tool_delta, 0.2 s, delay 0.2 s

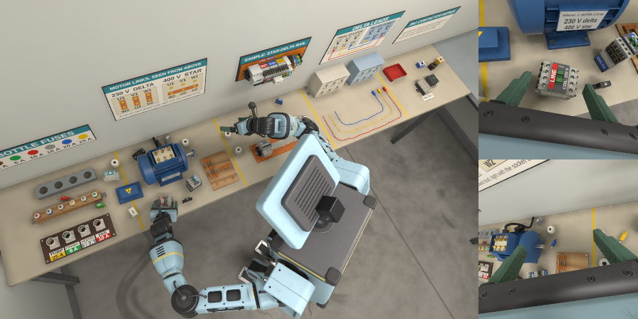R 146 1264 729, -61 70 38, 73 29 62, 110. L -137 1486 405, -3 71 70, 100 0 5, 86. Base. Camera 1560, 13 91 40, 99 -14 0

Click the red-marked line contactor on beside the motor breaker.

R500500500 L501499518500500500500 B500500500
